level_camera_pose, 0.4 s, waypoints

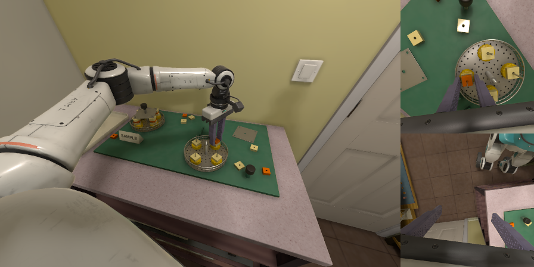R 428 169 39, 0 100 0, -85 0 52, 128. L 67 385 432, 0 100 0, -73 1 -69, 35. Base. Head 32 39. Camera 432, 0 63 78, 100 0 0
R607542260500600500415500552128 L517596358500600500427501431035 B500500500 E500500

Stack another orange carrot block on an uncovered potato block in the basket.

L517593358500600500428500431037
